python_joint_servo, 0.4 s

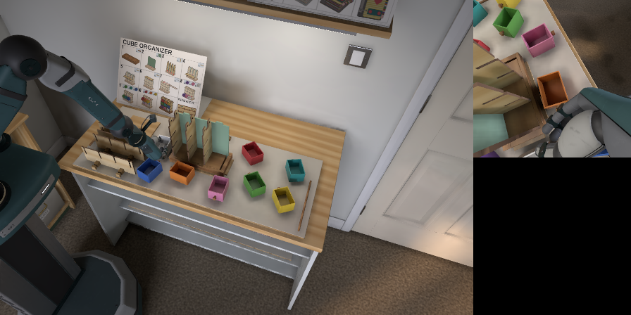R joints -60 41 118 -5 124, 317 483 140, -10 82 -56, 51 -44 -74, 14, tips 15 33 124, 21 62 126, 5 62 126. Torso joints 758. Base. Camera 845 -260 1108, -19 62 -76, 94 33 3
arm.servo_j([-1.045, 0.714, 2.055, -0.094, 2.157])
arm.gripper.move(0.014)
arm.move_thumb(0.015, 0.033, 0.124)
arm.move_index(0.021, 0.062, 0.126)
arm.move_middle(0.005, 0.062, 0.126)
torso.move(0.758)
base.move(0.000, 0.000, 0.000)

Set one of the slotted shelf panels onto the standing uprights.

arm.servo_j([-1.210, 0.758, 1.788, 0.657, 2.524])
arm.move_middle(0.005, 0.062, 0.125)
